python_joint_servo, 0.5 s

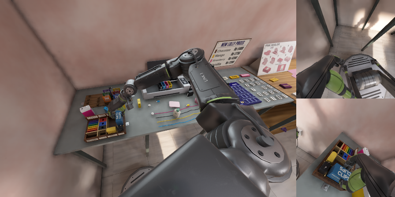R joints 95 36 -119 99 103 -27 -17, 466 -68 890, -2 1 -100, 35 94 0, 30, tips 15 24 124, 24 69 125, 6 69 125, -10 42 56, -22 42 51. L joints -44 12 5 108 41 -56 8, 110 187 632, -40 -54 -74, -85 -8 52, 96, tips 15 12 123, 21 -106 124, 4 -106 125, -13 -107 122, -28 -104 102. Torso joints 447. Base. Head -33 48. Camera 87 -43 1415, 57 -36 -74, -54 -84 0
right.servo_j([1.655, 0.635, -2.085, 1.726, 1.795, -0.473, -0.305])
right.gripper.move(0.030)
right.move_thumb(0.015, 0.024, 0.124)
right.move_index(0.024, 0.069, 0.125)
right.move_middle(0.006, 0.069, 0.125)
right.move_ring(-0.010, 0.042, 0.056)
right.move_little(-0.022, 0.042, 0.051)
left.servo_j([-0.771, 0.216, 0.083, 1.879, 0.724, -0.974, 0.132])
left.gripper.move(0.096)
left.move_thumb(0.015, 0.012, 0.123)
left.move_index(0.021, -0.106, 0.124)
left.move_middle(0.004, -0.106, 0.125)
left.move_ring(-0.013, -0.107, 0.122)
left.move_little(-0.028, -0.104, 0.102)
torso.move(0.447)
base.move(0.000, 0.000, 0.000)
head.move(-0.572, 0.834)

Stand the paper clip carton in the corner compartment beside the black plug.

right.servo_j([1.638, 0.620, -2.098, 1.723, 1.762, -0.447, -0.277])
right.gripper.move(0.015)
right.move_thumb(0.017, 0.043, 0.119)
right.move_index(0.023, 0.060, 0.123)
right.move_middle(0.006, 0.061, 0.122)
right.move_ring(-0.010, 0.042, 0.057)
right.move_little(-0.021, 0.041, 0.051)
left.servo_j([-0.770, 0.216, 0.082, 1.877, 0.725, -0.972, 0.131])
